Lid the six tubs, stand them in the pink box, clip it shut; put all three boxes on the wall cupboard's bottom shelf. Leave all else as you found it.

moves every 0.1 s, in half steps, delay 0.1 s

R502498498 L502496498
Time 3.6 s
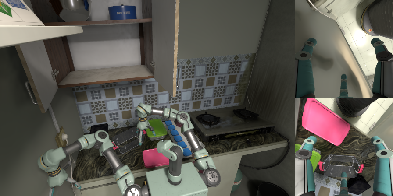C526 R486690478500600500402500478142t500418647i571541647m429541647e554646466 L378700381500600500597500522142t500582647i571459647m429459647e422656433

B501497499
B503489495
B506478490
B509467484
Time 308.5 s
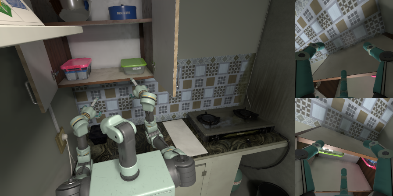C526 R478600490463506593407489464110t500437646i554531647m446532646e508664442 L403624481501508600400502501109t500563647i554469646m446469646e402687406

R517634536501492484500
R516620532501494486500
R511592525502494488500
R509566516502496492500
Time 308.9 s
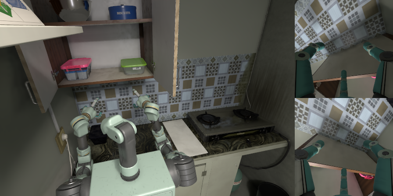C526 R480617495461508592408495461110t500437646i554531647m446532646e519678440 L404624481501509600400502501109t500563647i554469646m446469646e402687406

R505538507
hold
hold
hold
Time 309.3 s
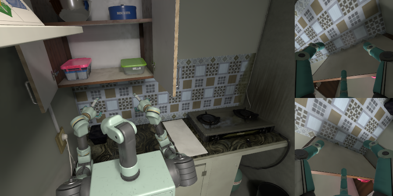C526 R481624497460508591408498460110t500437646i554531647m446532646e526685437 L404624481501509600400502501109t500563647i554469646m446469646e402687406

hold
hold
B502499505
B507495519
B513490537
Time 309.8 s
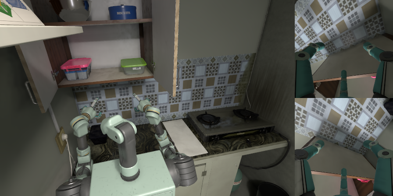C526 R480624497459508591409498459110t500437646i554531647m446532646e526685437 L402624480500508600400502500109t500563647i554469646m446469646e402687406

R501500504 B518487548
B517487546
B512491532
hold
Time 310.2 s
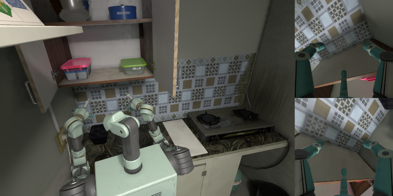C526 R463625504448509585414498448110t500437646i554531647m446532646e517685448 L388625478488509599401502488109t500563647i554469646m446469646e397687403

hold
hold
hold
hold
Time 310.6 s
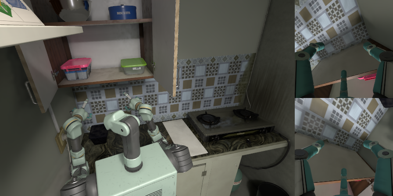C526 R462624502447508585415498447110t500437646i554531647m446532646e515685450 L387624476487508599401502487109t500563647i554469646m446469646e396687402

hold
hold
hold
hold
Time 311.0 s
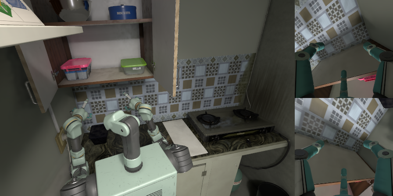C526 R461625504447509585415498447110t500437646i554531647m446532646e515685450 L387625477487509599401502487109t500563647i554469646m446469646e396687402

hold
hold
hold
hold
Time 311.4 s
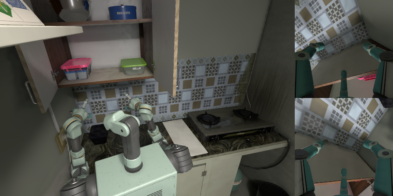C526 R461624503447508585415498447110t500437646i554531647m446532646e515685450 L387624476487508599401502487109t500563647i554469646m446469646e396687402

hold
R503502496 L503502496
R503510496e502514500 L501510496e500514500
R503522494e502526500 L501522494e500526500
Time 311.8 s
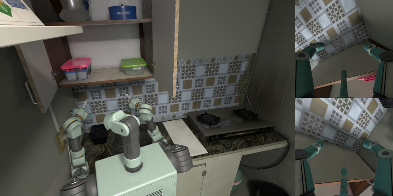C526 R461625504447508585415498447110t500437646i554531647m446532646e515685450 L387625477487509599401502487109t500563647i554469646m446469646e396687402

R501536496e500542502 L501536496e500542502
R500550498e502554500 L500550498e500554500
R500562498e505564497 L502562498e499566496
R500566498e507568497 L502566498e499568494
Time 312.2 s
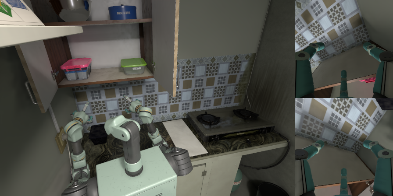C526 R462631503447508585415498447110t500437646i554531647m446532646e515690450 L387631477487509599401502487109t500563647i554469646m446469646e396692402

R503564496e505566497 L503564496e499566496
R501558496e502562500 L501558496e500562498
R501556496e502560500 L501556496e500560500
R501556496e502560500 L501556496e500560500
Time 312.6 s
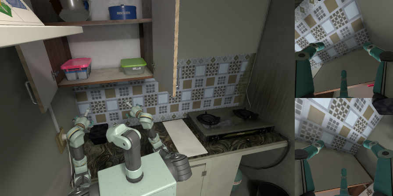C526 R462641503447508585415498447110t500437646i554531647m446532646e516700450 L387641477487509599401502487109t500563647i554469646m446469646e396702401

R500554498e502558500 L502554498e500558500
R502554498e502556500 L502552498e500556500
R502552498e502554500 L502550498e500554502
R503552496e502556500 L501552496e500556500
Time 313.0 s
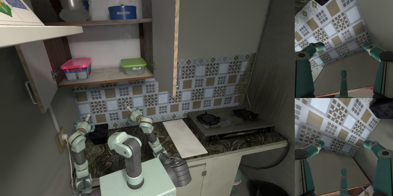C526 R461650504447508585415498447110t500437646i554531647m446532646e516709450 L387650477487509599401502487109t500563647i554469646m446469646e396711401

R501552496e500556500 L501552496e500556500
R501552496e502556500 L501554496e500558500
R501554496e500556500 L501554496e500558500
R500554498e502556502 L502554498e500558500
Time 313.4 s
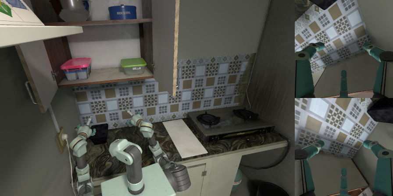C526 R462659503447508585415498447110t500437646i554531647m446532646e516718450 L387658477487509599401502487109t500563647i554469646m446469646e396720401

R500554498e500558500 L502554498e500558500
R500552498e500556500 L502552498e500556500
R501552496e502556500 L501552496e500556500
R503552496e502556500 L501552496e500556500
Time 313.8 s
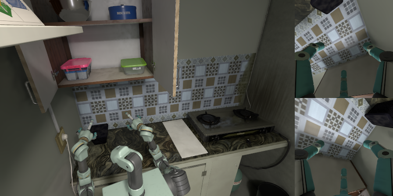C526 R461667504447508585415498447110t500437646i554531647m446532646e516726450 L387667477487509599401502487109t500563647i554469646m446469646e396728401

R503548496e500554502 L501548496e500554502
R502540498e495546505 L500540498e498546508
R500526498e495532505 L502526498e498532508
hold
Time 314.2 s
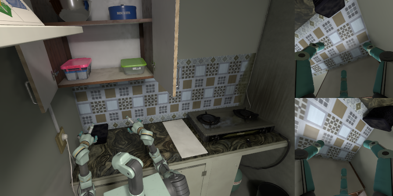C526 R462675503447508585415498447110t500437646i554531647m446532646e515735450 L387675477487508599401502487109t500563647i554469646m446469646e396736402

hold
L501500496
hold
hold
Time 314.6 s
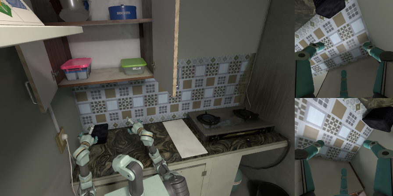C526 R461676503447508585415498447110t500437646i554531647m446532646e515736451 L387676477487508599401502487109t500563647i554469646m446469646e396738403

hold
R462516507501502494500 L483520523493502523500
R422532515502504490500 L468538551487504546500
R384546522503504486500 L451558574481506566500
R367550525503506484500 L441566584479506573500e436492465
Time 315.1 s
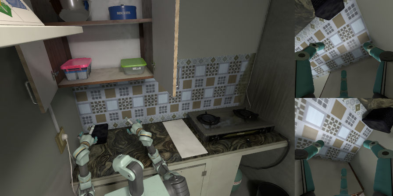C526 R458678504448509585415500448110t500437646i554531647m446532646e513737450 L386678479487510599401493488109t500563647i554469646m446469646e393739401

R363552524503506482500 L440568586479508577500e441486470
R365552524503506482500 L443566585478508579500e449478478
R367552525503504482500 L445566583478508579500
R367552525503504484500 L447568581481506578500
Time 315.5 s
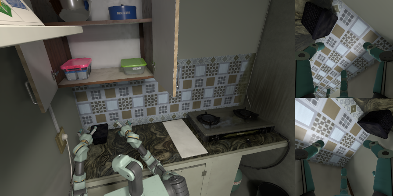C526 R437686509452513587413508451110t500437646i554531647m446532646e504736447 L377688493486516598411455494109t500563647i554469646m446469646e384737396

R369554525503504484500 L452576576483506568500
R373554526503504484500 L460586568485504556500
R389562527503504484500 L471594555491504537500
R409572527502504488500 L481602545494502521500
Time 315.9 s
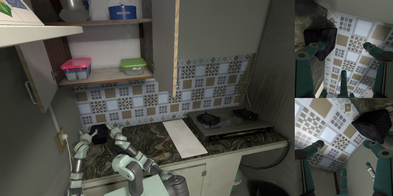C526 R414696514456516588413517453110t500437646i554531647m446532646e491730445 L368702506482520596436424504109t500563647i554469646m446469646e378733394

R437588528502502492500 L490610539e521532496
R462598529 L495608534
R482600529 L500582522
R493592525
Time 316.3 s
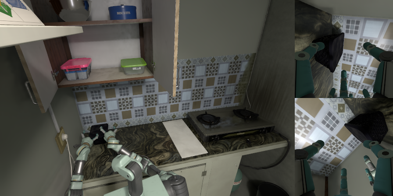C526 R404707517458517589413521455110t500437646i554531647m446532646e488729443 L365716512481521596440420506109t500563647i554469646m446469646e380736393

R499572518
R500554512
R501530506
L504498499
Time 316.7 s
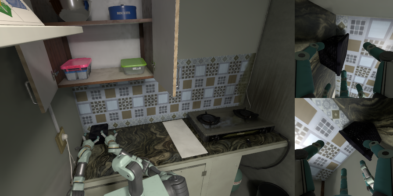C526 R403720521457517589414521455110t500437646i554531647m446532646e489732442 L365723513481521596441420506109t500563647i554469646m446469646e381738392

hold
R504500499
hold
hold
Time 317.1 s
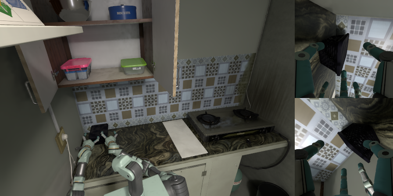C526 R403722522457517589414521454110t500437646i554531647m446532646e489733442 L365723513481521596440420506109t500563647i554469646m446469646e381738392

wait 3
R504496501 L504494501
hold
hold
L502496498
hold
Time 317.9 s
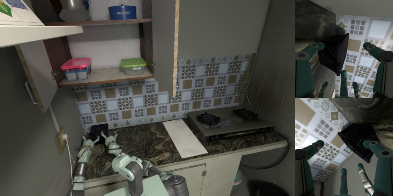C526 R403722522457517589414521454110t500437646i554531647m446532646e490733442 L365722514481521596440420506109t500563647i554469646m446469646e381738393

hold
R502496521 L499496518
R504496544 L494496540500498500500
R503496566500498500500 L490496559
R504496574 L489496567
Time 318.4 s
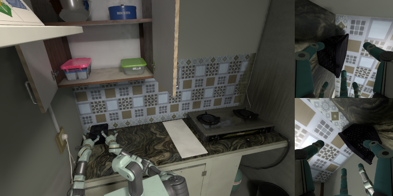C526 R403722525457517589414521455110t500437646i554531647m446532646e489731443 L364722517481521596440420506109t500563647i554469646m446469646e382737394

R503496570 L488496563502498500500
R499494559 L491494555
R494494552 L490496551
R493494546 L493494546
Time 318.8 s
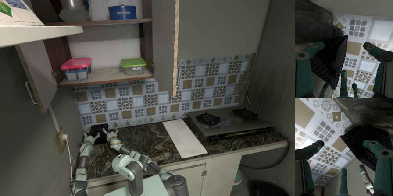C526 R402722536457517589414521454110t500437646i554531647m446532646e487723446 L362723527480520596440420505109t500563647i554469646m446469646e385729402

R488496530 L501496535
R483496513 L510496520
R482496499 L519496508
R487496491 L522496500
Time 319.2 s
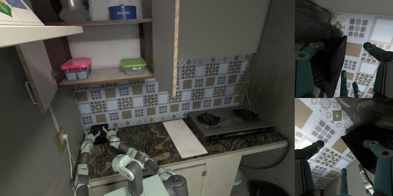C526 R399722542457517588414521454110t500437646i554531647m446532646e482714446 L362723533480520596440420504109t500563647i554469646m446469646e387721407

R507496483 L533496488
R530496473 L547496479
R557496460i499504500 L568496464i496498501e524560482
R577496450 L585496453e531574478
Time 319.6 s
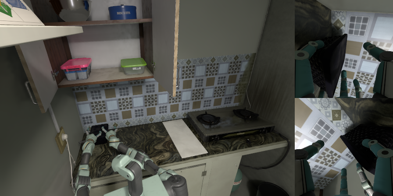C526 R400722540457517589414522454109t500437646i555528647m446532646e481715445 L366723531480520596441420504111t500563647i558471646m446469646e389724407

R589496440i499506499 L594496445i494497501
R597496433 L600496438500500498500
R592496424i499507499 L595496429i493497501
R586496415i499508500e582578488 L589496420i492496501
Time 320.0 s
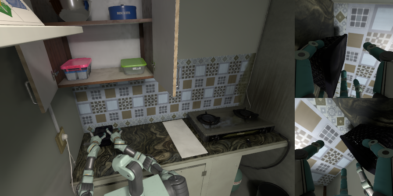C526 R413722532457517589414522454109t500437646i555528646m446532646e496730447 L379723524480521596441419505111t500563647i559471646m446469646e393736403

R572496402i499508500 L576496405i491496500
R559496387i498509500 L564496392i491495500e525574446
R549496377i498509500 L554496380i491495500e520574441
R541496372i497510500 L549496375i490495500e520570439
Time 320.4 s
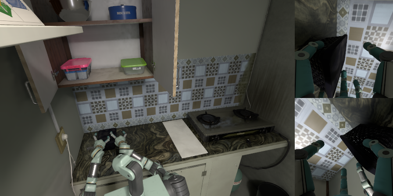C526 R424722518457517589414523454110t500437646i556529646m446532646e508742445 L389723510479521596441419505111t500563647i557470646m446469646e397747396

R540496371 L547496373e519566436
R540496371 L547496375i490496501e521560437
R538496371i496510499 L549496375i490496501e522556439
R538496369 L549498373i489496501e526554440
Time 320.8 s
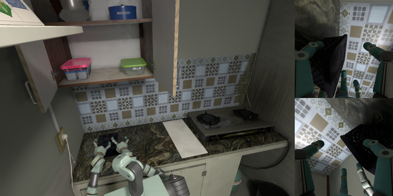C526 R431722500457517589414523454110t500437646i556530647m446532646e511752437 L396722492479521596441419505111t500563647i557469646m446469646e399757386

R538498369i496511499 L549498373e528550440
R538498371 L549498375i488496500e532546441
R531496394 L540496398e530536453
R523496423i495511499 L531496427
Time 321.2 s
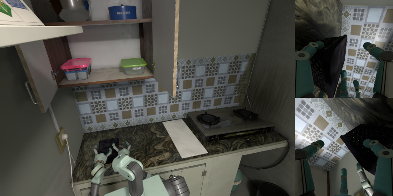C526 R437722481457517589414523454110t500437646i556530646m446532646e511761427 L402722473479521596442419505110t500563647i556469647m446469646e403765377

R527496456 L511498455i488495500
R536498481i495512499 L491498474
R554498494i496511500 L467496479503504486500
R566496497 L447494477507506475500
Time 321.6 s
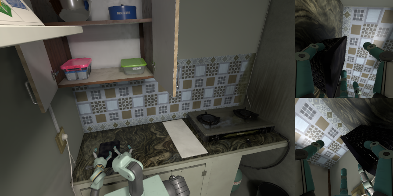C526 R441722475457517588414523454111t500437646i553536646m446532646e511765421 L403722466480521596441419505108t500563647i551466646m446469646e405768372

R555490509509500504500i497505500 L436492481510508459500i494497500e450498462
R532484525519500506500i501494500 L435490489515510444500i505503500e456498463
R510482531522500504500i502492500 L439488500517512434500i509505500e467498469
R500486522516500503500i503491500 L444486507520514429500i509505500e472498474
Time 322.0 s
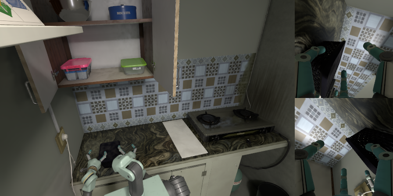C526 R448720477456510589414523455110t500437646i552537646m446532646e521766424 L393721464490518598423437503107t500563647i549466647m446469646e396768366

R500492510i503495500 L446486508521514427500e478500477
L446486508521514427500e481500480
L456488504517510442500
Li501500500
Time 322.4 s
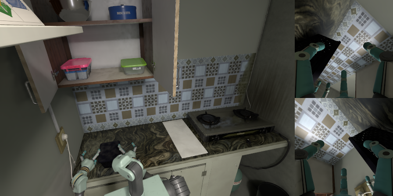C526 R448719479456507590414524456110t500437646i554532646m446532646e523765425 L386720465501510599406465505109t500563647i554469647m446469646e394768363

hold
hold
hold
L502496498500500500500
R500498500 L504496501
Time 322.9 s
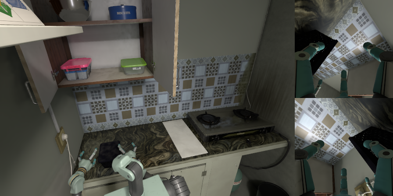C526 R448719479456507590414525456110t500437646i554532646m446532646e523765425 L383719465504506600403476505109t500563647i554469647m446469646e393768362

R481496513500504502500 L518496524500502500500
R459496531500506502500 L537496552500506500500
R448496547 L543496574e532488565
R451496554 L536496576e532486567
R461498543 L527496558e530488553
